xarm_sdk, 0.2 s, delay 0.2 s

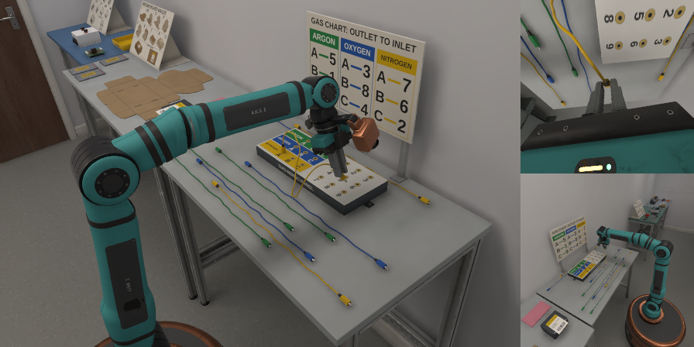R 690 -98 1024, 7 -32 -94, 98 19 1, 13. Base. Camera 20 -823 1717, 41 71 -57, 83 -55 -8
arm.set_servo_cartesian([690.0, -98.3, 1024.2, 179.4, 19.4, 100.7])
arm.set_gripper_position(103)
base.move(0.0, 0.0, 0.0)

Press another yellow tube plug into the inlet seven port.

arm.set_servo_cartesian([706.5, -41.4, 1042.1, 180.3, -5.8, 87.4])
arm.set_gripper_position(0)
